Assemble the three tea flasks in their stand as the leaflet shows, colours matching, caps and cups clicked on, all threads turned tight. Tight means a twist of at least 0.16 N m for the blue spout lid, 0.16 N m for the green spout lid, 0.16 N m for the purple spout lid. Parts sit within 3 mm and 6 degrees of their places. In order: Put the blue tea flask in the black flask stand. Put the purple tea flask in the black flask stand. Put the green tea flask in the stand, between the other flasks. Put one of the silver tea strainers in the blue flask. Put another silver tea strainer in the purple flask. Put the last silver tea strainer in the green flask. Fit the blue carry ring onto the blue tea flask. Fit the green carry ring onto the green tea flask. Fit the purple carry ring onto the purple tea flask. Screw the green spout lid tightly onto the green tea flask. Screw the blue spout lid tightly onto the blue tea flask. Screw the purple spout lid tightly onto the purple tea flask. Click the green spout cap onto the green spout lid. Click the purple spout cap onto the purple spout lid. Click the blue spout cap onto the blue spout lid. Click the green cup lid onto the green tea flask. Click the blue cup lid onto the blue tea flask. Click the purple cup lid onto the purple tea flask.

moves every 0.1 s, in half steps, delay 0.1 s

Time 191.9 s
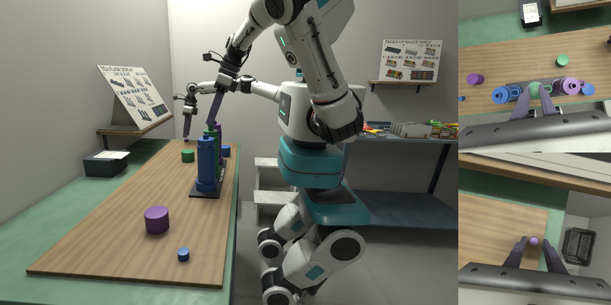C519 R436585560482598500503500600045e522512565 L479542447466594503507500600024e524462375

L500510500
L500508500
hold
hold
hold
L500506500
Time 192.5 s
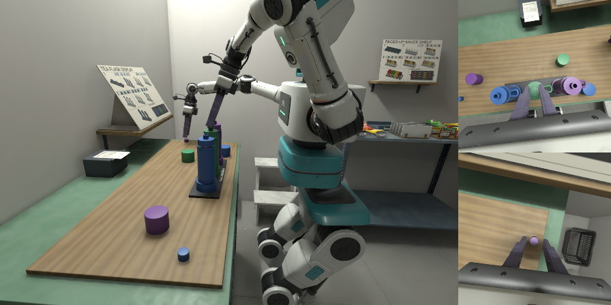C519 R436585560482598500503500600045e522513565 L479544447466594503507500600024e524462375

L500514500
L500518500
L500518500
L500514500
L500518500
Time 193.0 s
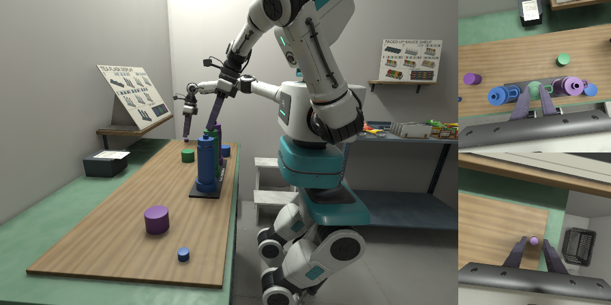C519 R436585560482598500503500600045e522512565 L479546447465594503506500600024e523463376

hold
hold
L500510500
L500502500
L500494500
L502486500
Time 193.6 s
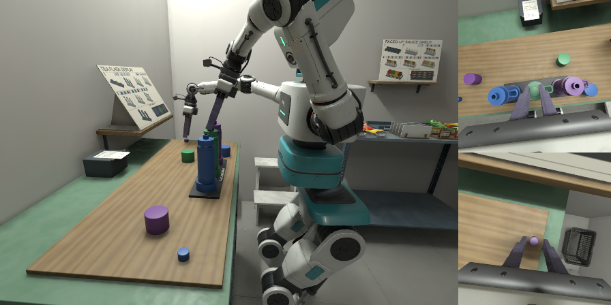C519 R436586560483598500503500600045e522513565 L479546447466594502507500600024e523463376

L500486500
L500492502
hold
hold
R500522498 L500504500
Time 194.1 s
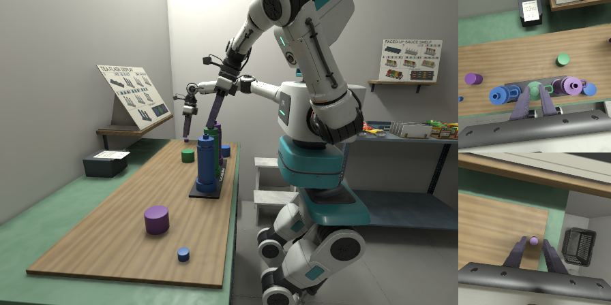C519 R436585560482598500503500600045e522512565 L479544447466594502507500600024e523463375

R500540498 L500508500
R500538498 L500510500
R498524500
R500512500
hold
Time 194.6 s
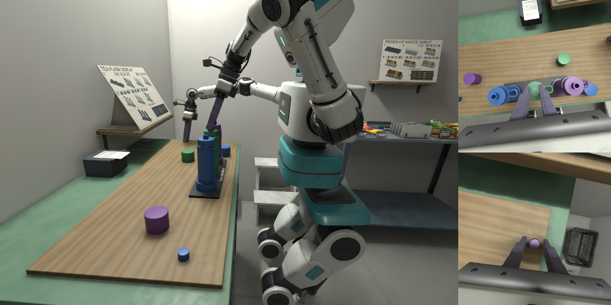C519 R436593560483598500503500600045e522515565 L479546447466594503507500600024e523463376

hold
R500498500500500500469 L500500500500500500516
hold
R500500500
hold
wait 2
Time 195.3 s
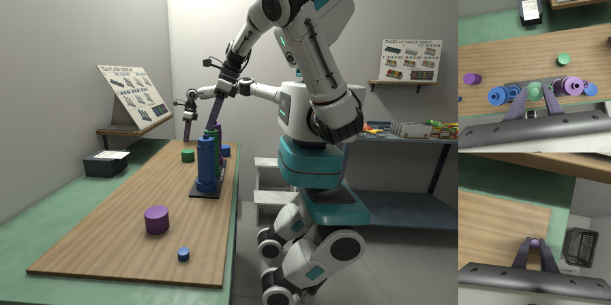C519 R436593560483598500503500600024e522516565 L479546447466594503507500600040e523463376

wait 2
R512484479 L500476492
R527466455 L498452480500500498505
R542446429 L489448451499500494500
R552434411500502498500e529456510 L480462420498500492500
R556428402500502498500e523454503 L465486395500502490500
